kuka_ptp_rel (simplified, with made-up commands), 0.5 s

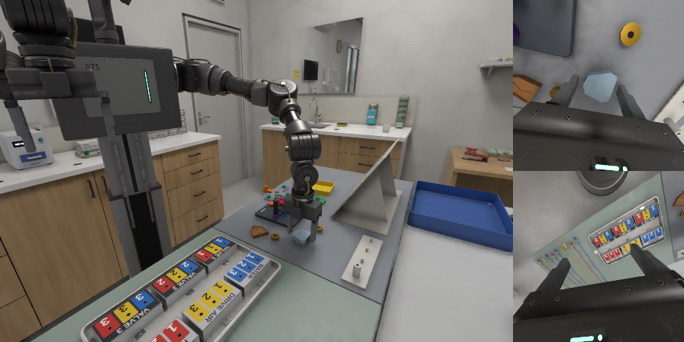R joints 140 12 -134 117 -43 31 -172, 460 -140 387, 0 0 -100, 0 100 0, 110. L joints 77 34 -115 66 -57 2 52, 571 367 22, 0 0 -100, 96 28 0, 70. Torso joints 881. Camera 1003 -117 465, -76 55 -33, 60 80 -3

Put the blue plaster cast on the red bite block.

L: PTP_REL {A1 -0.34, A2 -0.39, A3 -0.05, A4 -0.92, A5 0.17, A6 0.39, A7 -0.38}
L: GRIP(60.4)
